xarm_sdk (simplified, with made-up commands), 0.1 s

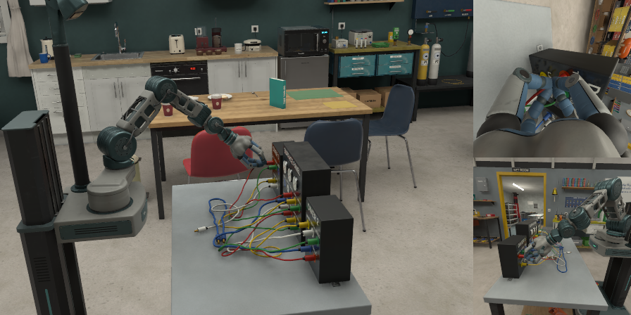R 647 346 135, 76 -7 -65, 40 -74 54, 1, tips 0 -10 149, 6 0 157, 0 9 155, -11 0 151. Base. Camera 345 -1525 862, 10 93 -35, 99 -11 -3
arm.set_servo_cartesian([646.6, 346.0, 135.3, 140.4, -32.3, 52.0])
arm.set_gripper_position(3)
arm.move_thumb(0.0, -10.3, 149.3)
arm.move_index(6.2, 0.0, 156.9)
arm.move_middle(0.0, 9.3, 155.4)
arm.move_ring(-11.0, 0.0, 151.3)
base.move(0.0, 0.0, 0.0)

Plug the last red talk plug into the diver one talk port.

arm.set_servo_cartesian([658.4, 339.3, 137.3, 140.1, -33.0, 49.7])
arm.set_gripper_position(0)
arm.move_thumb(0.0, 3.8, 139.9)
arm.move_index(-38.3, 0.0, 114.2)
arm.move_middle(0.0, -31.8, 117.8)
arm.move_ring(20.3, 0.0, 125.5)
